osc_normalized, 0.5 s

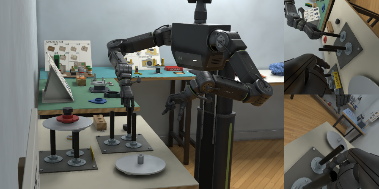R 463 -38 153, 0 0 -100, 42 91 0, 2, tips 2 28 104, 23 48 106, 5 37 59, -8 35 52, -18 34 47. L 481 285 202, 57 0 -82, 0 100 0, 61, tips 13 11 103, 13 -89 104, 5 -37 63, -8 -34 56, -18 -33 50. Base. Camera 1575 1510 649, -59 -78 -21, -80 60 2

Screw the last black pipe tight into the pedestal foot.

[0.000, 0.000, 0.000, 0.000, 0.000, 0.000, 1.00, 0.031, -0.002, -0.012, -0.029, 0.012, -0.004, 0.000, 0.000, 0.000, 0.000, 0.000, 0.000, 0.000, 0.000, 0.000, 0.000, 0.000, 0.000, 0.000, 0.000, 0.000, -0.52, 0.000, 0.000, 0.000, 0.000, 0.000, 0.000, 0.000, 0.000, 0.000, 0.000, 0.000, 0.000, 0.000, 0.000, 0.000, 0.000, 0.000, 0.000]
